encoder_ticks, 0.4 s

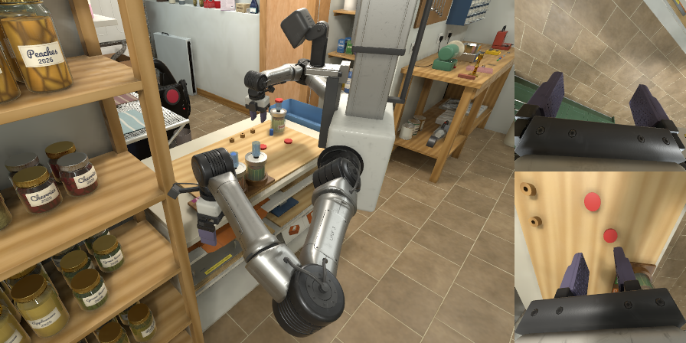R joints 108 52 -94 120 -78 102 -13, 428 -249 206, -2 -16 -99, -99 16 0, 38. L joints 137 95 -111 130 -75 112 -142, 299 449 223, 0 0 -100, 0 -100 0, 94. Torso joints 398. Base. Camera 27 944 756, 27 -79 -56, -95 -32 0
3272,2642,980,3417,1161,3211,1900,38,3604,3128,789,3523,1189,3324,436,94,398,0,0,2048

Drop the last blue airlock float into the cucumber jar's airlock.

3265,2787,937,3393,1072,3242,1762,38,3604,3127,789,3523,1189,3324,436,94,398,0,0,2048
